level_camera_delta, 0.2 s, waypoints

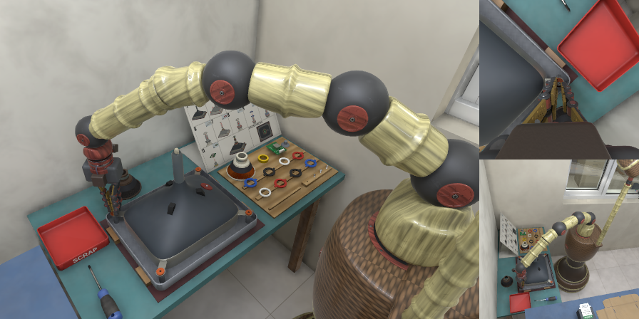R -348 765 687, -1 100 1, -100 -1 2, 8. Base. Camera 834, 3 63 77, 100 -5 0

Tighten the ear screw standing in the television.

R504498498499562499492 B500500500
